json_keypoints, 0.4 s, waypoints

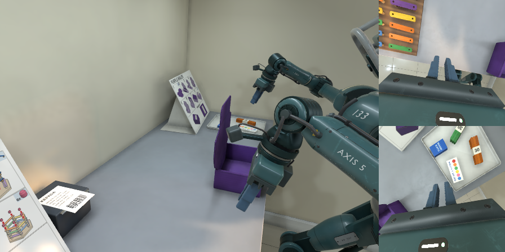R 433 -388 192, 36 -15 -92, -37 -93 0, 14. L 377 381 162, 32 0 -95, 0 -100 0, 15. Base. Camera 358 831 480, 29 -89 -35, -94 -33 5
{"right": {"points": [390.6, -370.8, 302.6, 439.9, -372.4, 191.8, 427.1, -404.3, 192.0]}, "left": {"points": [338.6, 381.3, 275.3, 377.4, 363.6, 161.8, 377.5, 398.8, 161.8]}, "base": [0.0, 0.0, 0.000]}

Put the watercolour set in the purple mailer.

{"right": {"points": [390.2, -370.1, 303.0, 439.3, -371.8, 192.2, 426.7, -403.8, 192.4]}, "left": {"points": [338.3, 382.2, 274.6, 377.0, 364.5, 161.0, 377.1, 399.7, 161.0]}, "base": [0.0, -51.5, 0.001]}
